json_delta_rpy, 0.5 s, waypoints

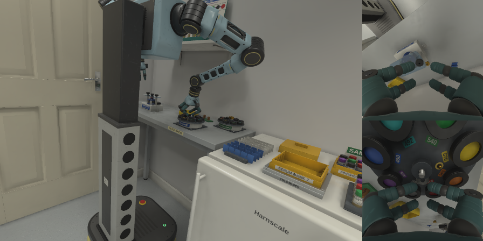R 301 -53 898, 13 29 -95, -91 42 0, 15, tips 18 -16 109, 19 15 109, -19 15 109, -19 -15 109. L 274 417 1049, 15 -9 -98, 50 86 0, 24, tips 19 20 109, 19 -20 109, -19 -20 109, -19 20 109. Base. Camera -475 -759 1130, 69 68 -25, 71 -69 11

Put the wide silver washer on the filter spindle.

{"right": {"position": {"x": -1.5, "y": 1.6, "z": -9.0}, "rotation": {"roll": -0.4, "pitch": 0.5, "yaw": 6.0}, "grip": 0.14, "thumb": {"thumb_x": 0.0, "thumb_y": 0.7, "thumb_z": -0.1}, "index": {"index_x": 0.0, "index_y": 0.1, "index_z": -0.1}, "middle": {"middle_x": 0.0, "middle_y": 0.1, "middle_z": -0.1}, "ring": {"ring_x": 0.0, "ring_y": -0.1, "ring_z": -0.1}}, "left": {"position": {"x": 0.2, "y": 0.2, "z": -0.2}, "thumb": {"thumb_x": 0.0, "thumb_y": 0.4, "thumb_z": -0.1}, "index": {"index_x": 0.0, "index_y": -0.1, "index_z": -0.1}, "middle": {"middle_x": 0.0, "middle_y": -0.1, "middle_z": -0.1}, "ring": {"ring_x": 0.0, "ring_y": 0.5, "ring_z": -0.1}}, "base": {"forward": -0.2, "left": 0.1, "turn_left": 0.0}}
